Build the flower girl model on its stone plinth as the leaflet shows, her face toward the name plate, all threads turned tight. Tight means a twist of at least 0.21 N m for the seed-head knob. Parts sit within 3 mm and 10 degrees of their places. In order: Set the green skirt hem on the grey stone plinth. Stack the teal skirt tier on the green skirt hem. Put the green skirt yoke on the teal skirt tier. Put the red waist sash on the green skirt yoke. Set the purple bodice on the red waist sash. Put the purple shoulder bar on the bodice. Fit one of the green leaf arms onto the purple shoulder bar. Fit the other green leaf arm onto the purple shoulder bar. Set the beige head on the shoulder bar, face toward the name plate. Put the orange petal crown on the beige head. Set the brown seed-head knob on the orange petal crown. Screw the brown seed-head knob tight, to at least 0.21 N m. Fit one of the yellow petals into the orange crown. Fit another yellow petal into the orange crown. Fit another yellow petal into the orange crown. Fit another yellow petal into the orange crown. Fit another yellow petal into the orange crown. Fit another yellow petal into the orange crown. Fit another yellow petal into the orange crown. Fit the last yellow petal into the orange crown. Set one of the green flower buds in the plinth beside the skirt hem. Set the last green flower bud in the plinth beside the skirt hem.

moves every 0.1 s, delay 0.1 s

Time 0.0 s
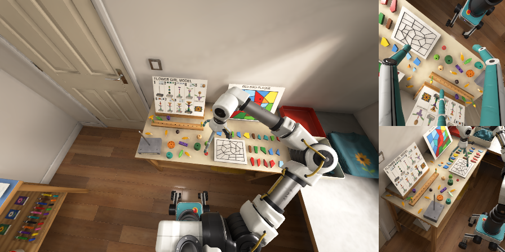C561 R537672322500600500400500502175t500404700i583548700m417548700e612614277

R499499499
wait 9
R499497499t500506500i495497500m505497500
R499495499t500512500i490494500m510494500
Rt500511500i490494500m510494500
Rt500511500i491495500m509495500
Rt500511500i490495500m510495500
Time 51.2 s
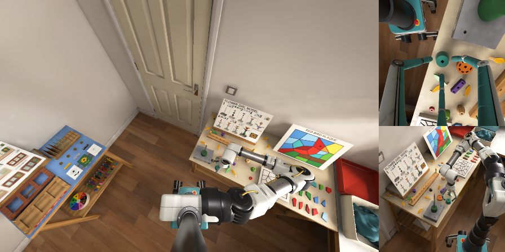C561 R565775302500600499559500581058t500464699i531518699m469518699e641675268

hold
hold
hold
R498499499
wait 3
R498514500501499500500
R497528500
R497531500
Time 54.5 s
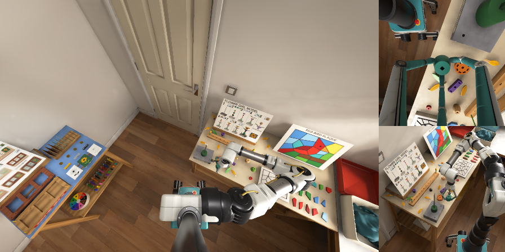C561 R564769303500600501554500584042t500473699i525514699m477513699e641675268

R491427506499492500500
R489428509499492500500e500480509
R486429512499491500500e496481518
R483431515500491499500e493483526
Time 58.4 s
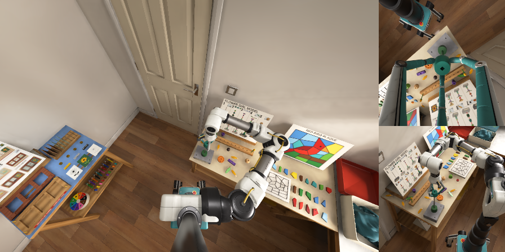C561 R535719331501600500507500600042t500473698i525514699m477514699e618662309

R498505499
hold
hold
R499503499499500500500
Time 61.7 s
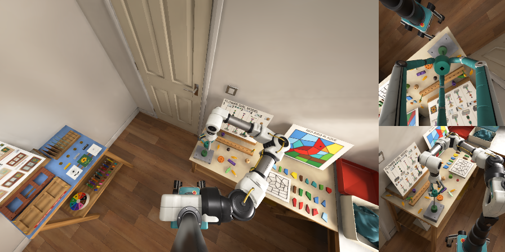C561 R536720331500600498505502600042t500473699i524514698m477514699e618663308

R499505499
hold
hold
hold
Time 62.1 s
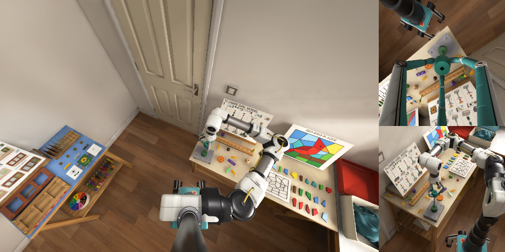C561 R536721331500600498506502600042t500473699i525514698m477514699e618664308

hold
R499507498499503499500t500506499i488495498m512494497
R498515499497506497500t500505499i490496498m510495497
R497528500495506493500t500504499m509495498
R496537501492504489500t500503499i491495498
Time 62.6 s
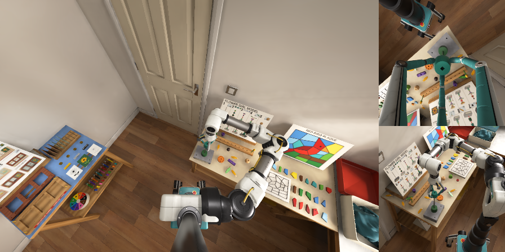C561 R536724331502600497509503600043t500473699i525515699m477514699e618665309

R495544501491502487500m508495498e474512520
R495547501490501486500t500503500i492496498m508496498e471505522
R496547501491500486500t500502500m508497498e468503522
R496546501491500487500e468502521
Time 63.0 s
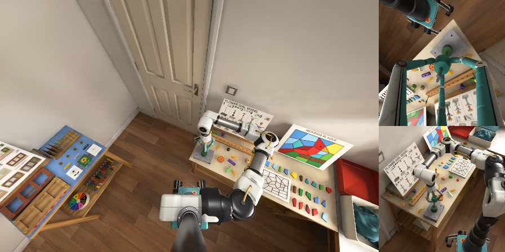C561 R535738331515598486513512598042t500473699i525515699m477513699e608669315

R497546500494500491500m507498498e476507514
R498544500
R499539499m508498498
R500533499i493497499
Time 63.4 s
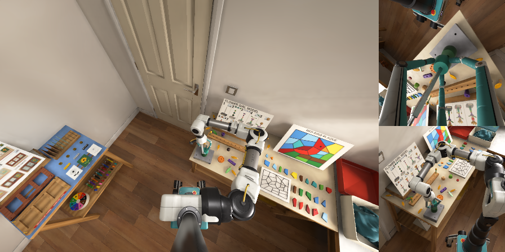C561 R536755331527594477515519597042t500473699i525515698m476513699e599671321

R500523499
R500514499m506497499
hold
hold
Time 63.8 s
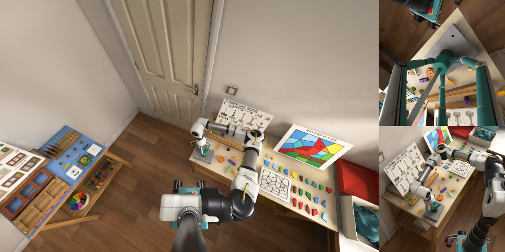C561 R535764331527594478515519597043t500472699i525515698m477515699e598675321

hold
Rm506495498
hold
R499499499500500500500
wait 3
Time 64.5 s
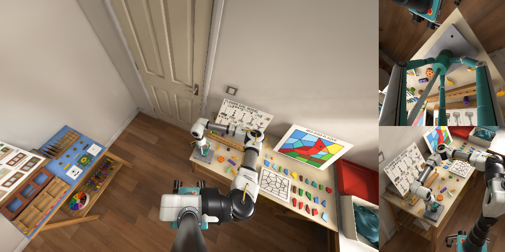C561 R535764332526594478515518597044t500472699i525515698m477515699e598675321

R499499499
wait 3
Ri493497499m505495499
R500500498t500502500i497499500m503498500
R501502497t500499500i500500501m500501500
R501502497499500499500i501500500m499501500
Rt500498500i501500500
Rt500498500i500500499m498500500
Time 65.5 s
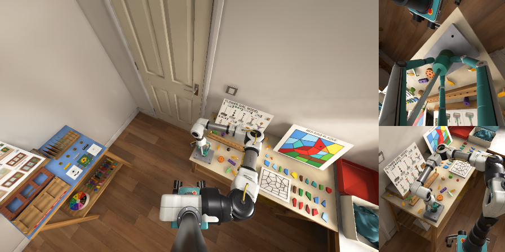C561 R536765331527594478515519597048t500471699i528516699m475516699e598676321

R499499498t500496500i500501499m497501500
Rt500495500i503502500m495502500
Rt500496500i504502501
Rm497501500
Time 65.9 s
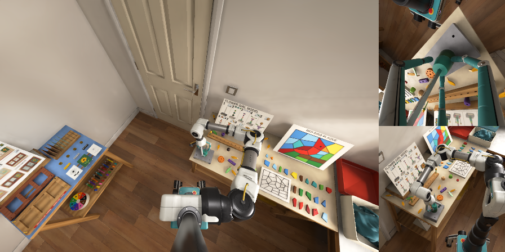C561 R536765331527594477515519597056t500465699i531518699m471517699e598676321

Rt500499500i500500501
Ri499499500
R499498499
R499491499
R499479499
R502464499503508499500
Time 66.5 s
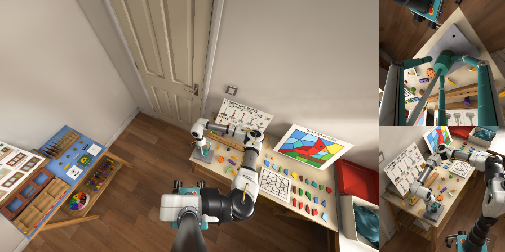C561 R536763331527594477515519597059t500464699i532518699m469518699e598675321

R506453497507519498500
R517453493511532497500
R532461488514542496500
R548474483515549496500
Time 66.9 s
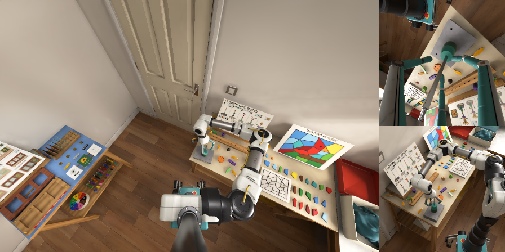C561 R540749330524595480540509591059t500464699i532518699m469518699e604669319

R560486480516552497500
R567497478515553498500
R571505476514553498500
R573511475512553499500
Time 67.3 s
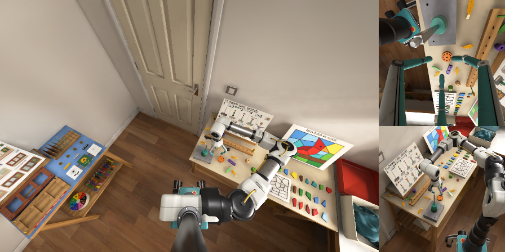C561 R560745324515598486587493549059t500464699i532518699m469518699e626665300

R573515475511553500500
R573518476510553501500
R573521475509552501500
R573523476508552502500
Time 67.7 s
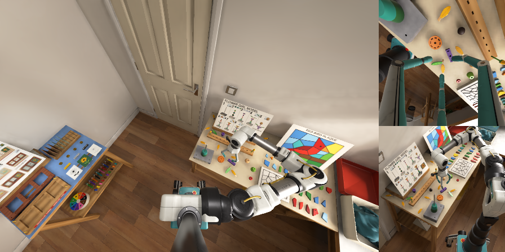C561 R585751316507599492598492484059t500464699i532518699m469518699e643663267

R572524476507552503500
R571526476506545503500e503485427
R571527477504534502500
R570529478503520501500
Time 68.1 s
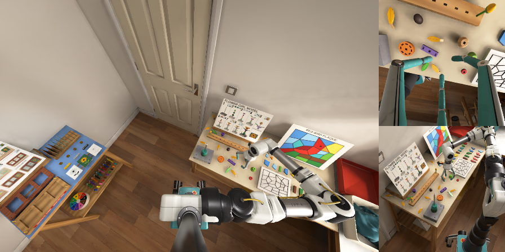C561 R611760308500600498572498430059t500464699i532518699m469518699e647657238

R569530478e497493469
R562530479501503500500
R551527483
R535521488
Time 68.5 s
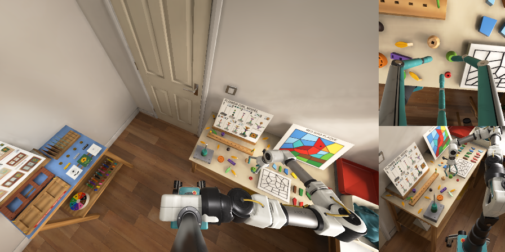C561 R634771301499600499562500422059t500464699i532518699m469518699e646654225

R519513493
R507505497
hold
hold
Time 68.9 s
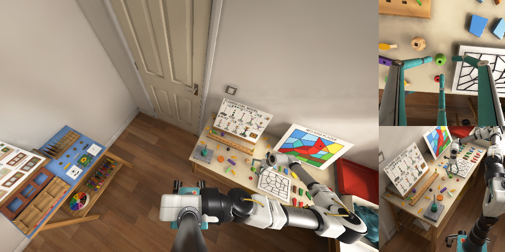C561 R642776299499600500562500422059t500464699i532518699m469518699e646654225

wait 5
Rt500503500i497499500m503499500
Rt500502500i497498500m503498500
Rt500507498i491495498m508495498
Rt500501500i499500500m500499500
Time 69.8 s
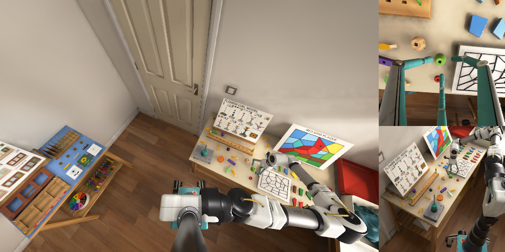C561 R642776299499600500562500422055t500466699i530517700m471517699e646654225

Rt500504500i496498500m504498500
Rt500499501i502501501m498502501
hold
hold
hold
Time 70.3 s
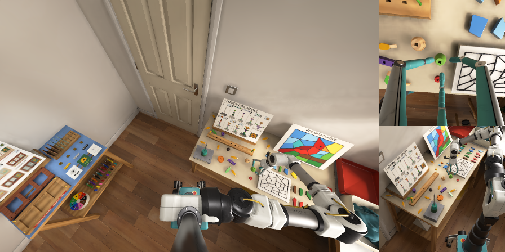C561 R642776299499600500562500422048t500469699i526515699m474515699e646654225

R498501500
R495512501500500499500
R493523501
R494526501
R497521500
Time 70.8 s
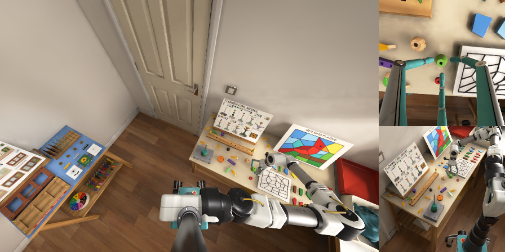C561 R641780300500600500563500422050t500469699i527516699m473516699e646655228

hold
R498504499501499499500
hold
hold
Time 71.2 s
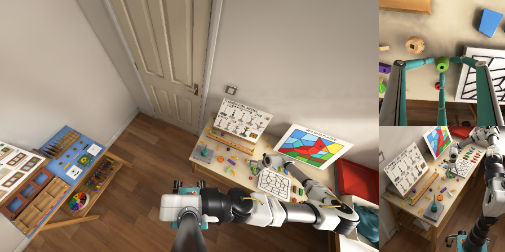C561 R640786300500600500563500422050t500469699i527516699m473516699e647656231

hold
Rt500502500i498499500m502499500
Rt500508500i493496500m507496500
Rt500501500i498499500m501499500
Rt500505499i493496499m506496499
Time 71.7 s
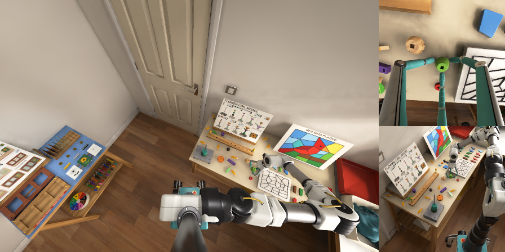C561 R640786300501600500563500422043t500472699i524514699m476514699e647656231

Rt500502500i498499500m501499500
Rt500504500i496498500m503498500
Rt500501500
Rt500504499i493495498m507496498
Rt500509497i488493495m512493496
Rt500510497i487492495m513493496
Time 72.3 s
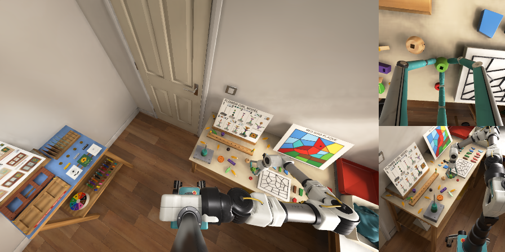C561 R640786300501600500563500422035t500475699i520512699m479512699e647656231

hold
hold
R499493499
R496485501
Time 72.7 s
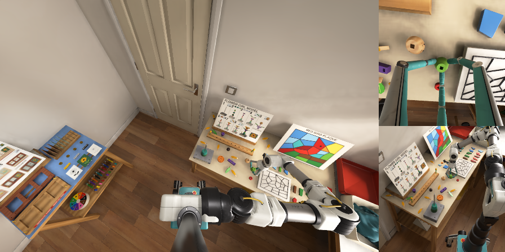C561 R640786300501600500563500422033t500477698i519511699m480512699e647656231

R481471505500498500500
R463460510500496500500
R450454514500495500500
R445453515500495500500
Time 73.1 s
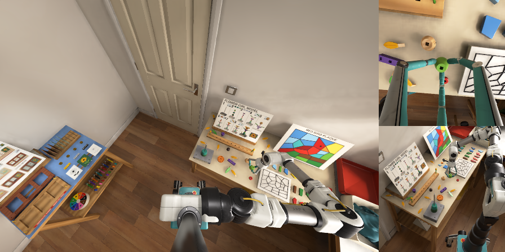C561 R632775302500600501565500424033t500477698i519511699m480512699e646655228

R443454516499496500500
R443455517499496501500
R442455517499496501500
R442456517500496500500
